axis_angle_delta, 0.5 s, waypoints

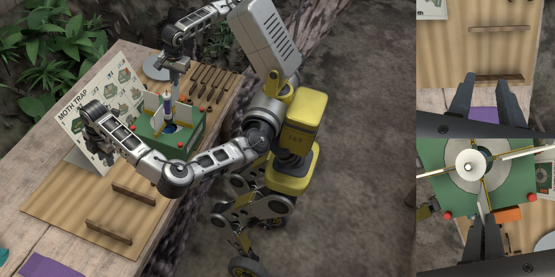R 428 -5 276, 0 0 -100, 100 1 0, 2. L 456 420 284, 0 0 -100, -97 25 0, 29. Base. Camera -113 1003 1289, 24 -60 -76, -92 -40 3

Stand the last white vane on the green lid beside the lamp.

right position: 0.0 0.0 -3.2; rotation: -0.36 0.93 0.00 0.3; gripper: 0.0
left position: 0.1 -0.1 0.0; rotation: -0.16 0.92 -0.35 0.3
base: 0.0 0.0 0.0
